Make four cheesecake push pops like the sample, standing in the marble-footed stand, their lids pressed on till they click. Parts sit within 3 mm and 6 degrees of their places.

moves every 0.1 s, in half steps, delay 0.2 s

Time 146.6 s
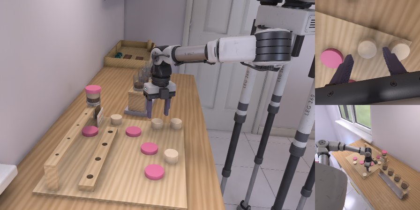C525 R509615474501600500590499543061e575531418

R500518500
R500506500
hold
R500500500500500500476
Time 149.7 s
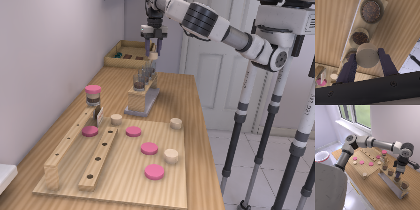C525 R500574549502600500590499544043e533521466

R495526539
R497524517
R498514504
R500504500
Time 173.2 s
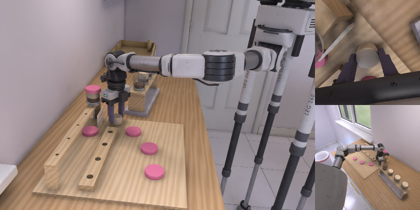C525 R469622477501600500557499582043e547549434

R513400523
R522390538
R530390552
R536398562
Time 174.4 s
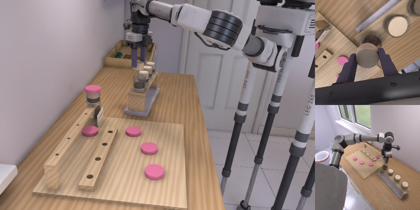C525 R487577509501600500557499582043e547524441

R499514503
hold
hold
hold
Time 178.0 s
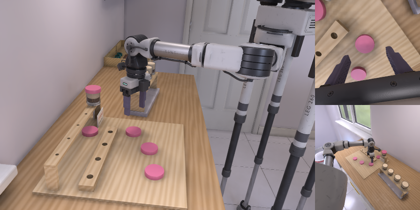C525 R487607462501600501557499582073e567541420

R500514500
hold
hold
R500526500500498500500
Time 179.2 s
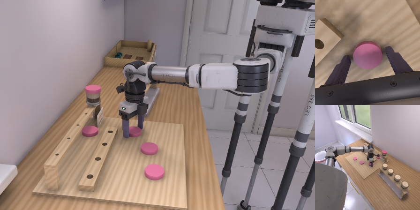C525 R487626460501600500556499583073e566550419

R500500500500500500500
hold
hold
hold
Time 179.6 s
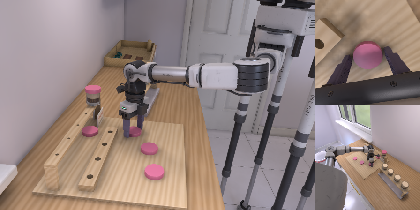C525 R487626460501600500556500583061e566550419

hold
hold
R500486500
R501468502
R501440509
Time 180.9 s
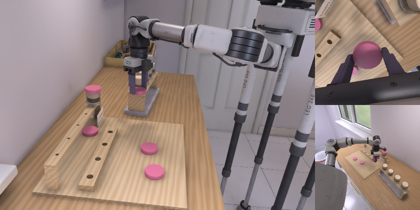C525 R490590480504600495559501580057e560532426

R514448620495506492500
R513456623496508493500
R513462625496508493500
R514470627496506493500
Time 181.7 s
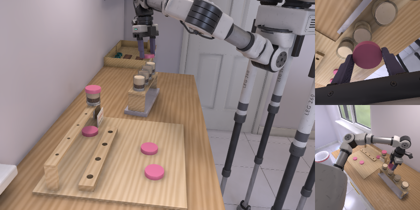C525 R495571532515598486567500574057e536519460

R511520619498504497500
R510534596
R507544569499502498500
R502542537
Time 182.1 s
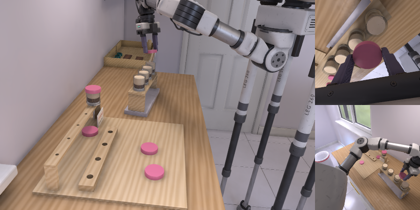C525 R498574558518597483569500572057e528520484

R500532514
hold
R502504499
hold
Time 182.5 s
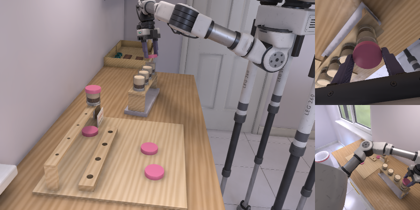C525 R499581565518597482569500572057e525525493

hold
R492512505
R488522510
R492524510
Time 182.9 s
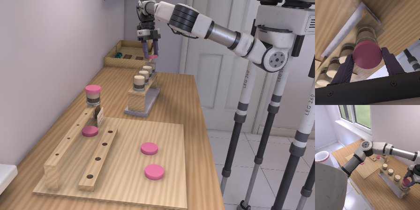C525 R499582565518597482570500572057e525525492

R497516502501500502500
R502508499
R502504496
R504502495
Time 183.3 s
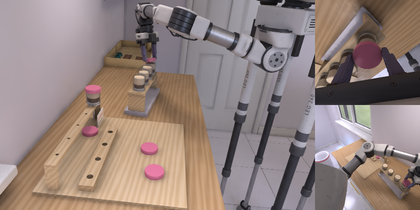C525 R497586566518597482570500572057e525527494

R507500493
R507502496505500504500
R503504498511500510500
R502506499514500515500
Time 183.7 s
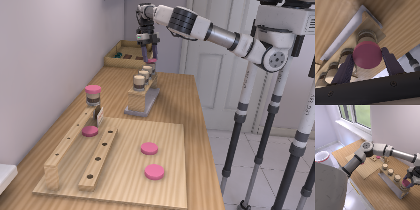C525 R498586565517597483570500572057e525527492

R502508499516500518500
R502508499516500518500
R500508500514500515500
R498506501510500508500
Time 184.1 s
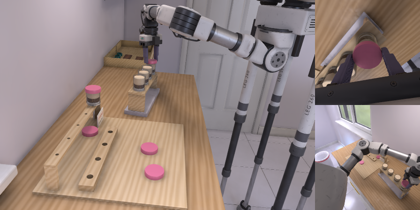C525 R499588565506600494570500572057e526526485

R498502501
hold
hold
hold
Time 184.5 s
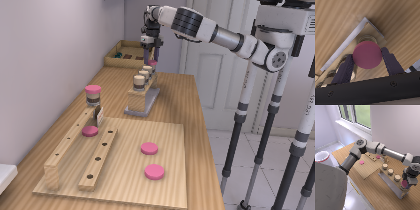C525 R499589565501600500570499572057e527526479

R500510500
R498520501
R498524501
R498528501
R500528500
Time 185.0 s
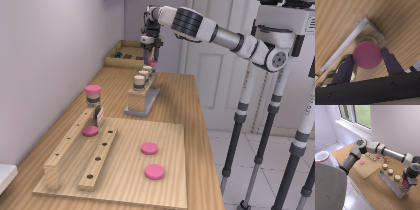C525 R498589565500600500570500572057e527526479

R500522500
R500510500
R500498500
R500496500
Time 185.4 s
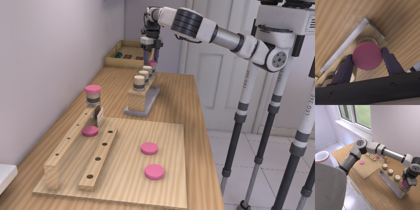C525 R498590565500600500569500572057e526527479

hold
hold
hold
R502500499500500500513
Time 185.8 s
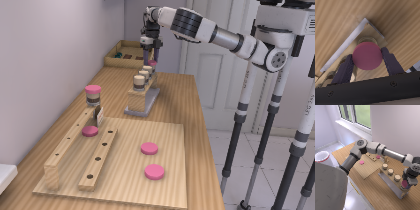C525 R498590565501600500570500572057e527527480

hold
hold
hold
hold
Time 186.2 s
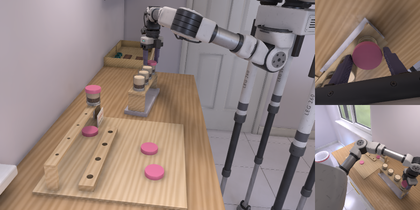C525 R498590565501600500570500572069e527527479

hold
R500486500
R499472498
R500462488
R500460471500500500504
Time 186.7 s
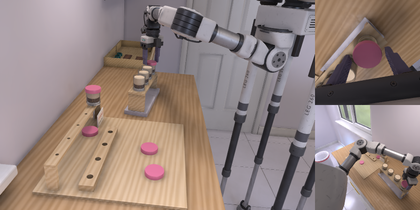C525 R498588565501600500570500572070e527526479

R502464437
R504470404
R504482378500502500500
R504494368
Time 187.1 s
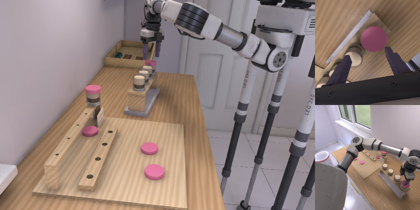C525 R499579553501600500570500572070e532521468

R505504365499502498500
R505510365499502498500
R505516365500504500500
R505520365
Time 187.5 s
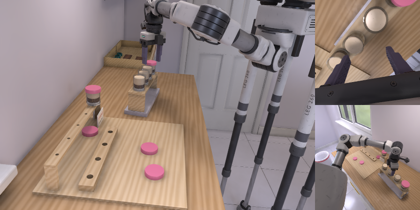C525 R499579528501600500571499571074e541522451

R503524366497504499500e572530420
R504526368
R504530368500504500500
R504532368
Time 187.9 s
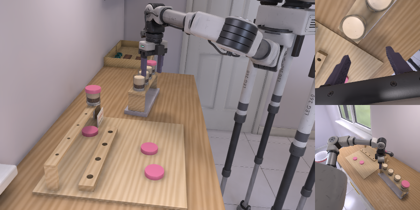C525 R500583500500600500573500569074e556526432

R504536371500502500500
R505540372497502499500
R505544372497502499500
R503548374500502500500
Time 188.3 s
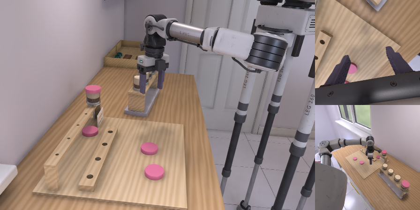C525 R501590472500600501574499567074e572533419

R502556379500502500500
R504562390
R504562411498502501500
R502560437
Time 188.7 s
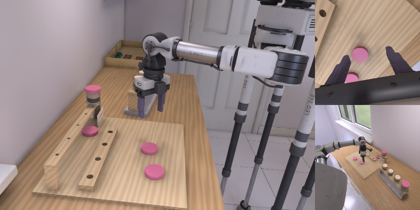C525 R502601446500600501575499566074e585540412

R501548466
R500532488
R501516497
hold
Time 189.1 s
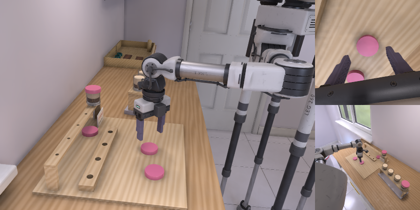C525 R502613435500600501576499565074e590547410

hold
hold
R498526501499500498500
R501552502
R501558502
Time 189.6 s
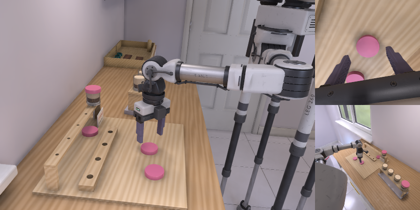C525 R503614434500600501576500565074e590548410

R500544500
R500524500
R500508500
hold
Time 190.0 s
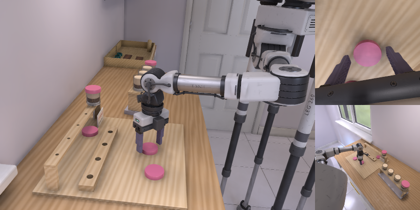C525 R503625435501600500576499565074e589553410

R500500500502500499471
hold
hold
hold
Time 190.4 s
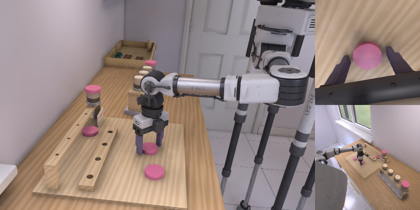C525 R503626435501600501576499565074e589553410

hold
hold
hold
hold
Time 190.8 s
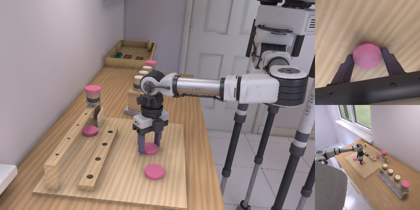C525 R503626435501600501576499565057e589553410

R500486500
R499468503
R499442517497500499500
R497422535
R496412563498500497500
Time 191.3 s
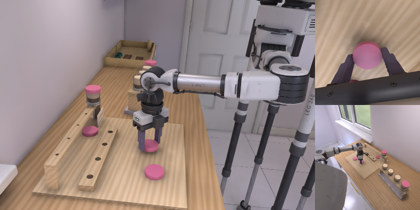C525 R503621435501600501576499565057e589552410

R494412585497500495500
R493418603494500494500e444456525
R493426610494500494500e439456531
R492434615496500493500e430458539
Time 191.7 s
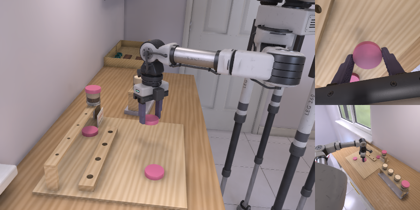C525 R501603449503600498576499565057e584541413

R491440618496500493500
R492446620494500494500
R491450621494500494500
R492456623494500494500
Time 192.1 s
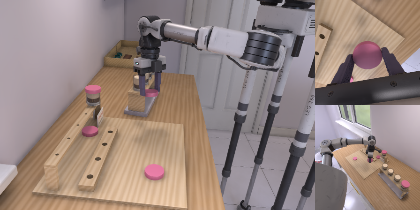C525 R500589474507599493576499565057e569532421

R490458624493500493500
R491462625494500494500
R491468625494500494500
R492474627494500494500
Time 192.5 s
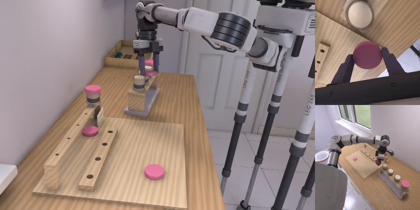C525 R498579500512598487575499566057e552524436

R491480628495500496500
R490490626496502498500
R490502619498502497500
R493520598499500498500
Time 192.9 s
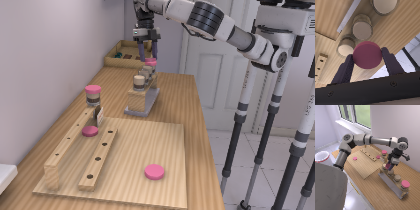C525 R496574527516597483575499566057e537520458

R496532570
R498534537500500500500
R497528514
R499516503
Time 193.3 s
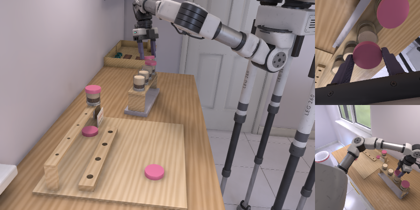C525 R495579546517597481576499565057e529522476

R500506500
hold
hold
R495512503
R491522508
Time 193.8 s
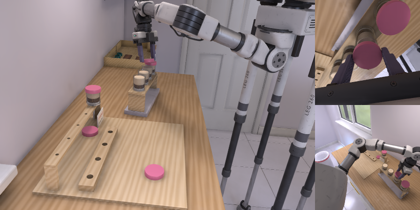C525 R495582547517597481576499565057e528524478

R493522507
R498516504501500502500
hold
R503504498
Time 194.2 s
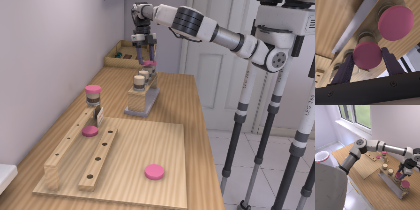C525 R494585548517597481576499565057e527526479

R506502494
R506502491
R503502493505500504500
R502504496511500510500
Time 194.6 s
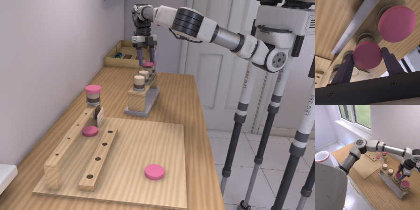C525 R494586547517597482576499565057e527526478

R503506498516500513500
R502508499518500517500
R500508500518500517500
R498508501516500513500
